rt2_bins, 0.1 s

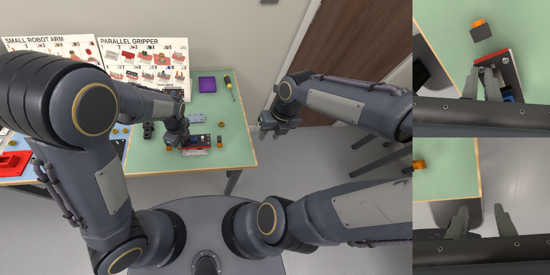R 337 -249 172, 0 0 -100, 0 -100 0, 40. L 384 77 77, 0 0 -100, 89 -46 0, 9. Base. Head -4 58. Camera 41 -6 670, 53 -4 -85, -7 -100 0

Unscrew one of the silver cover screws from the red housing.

0 128 128 128 128 128 128 162 128 128 128 128 128 127 199 128 128 128 128 128
